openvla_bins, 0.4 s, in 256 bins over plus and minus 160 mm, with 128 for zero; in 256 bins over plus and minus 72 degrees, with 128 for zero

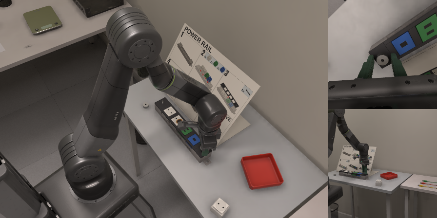R 146 142 1076, 0 61 79, -8 -79 61, 36. Camera 1005, 0 -61 -80

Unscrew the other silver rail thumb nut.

128 128 128 128 177 192 84
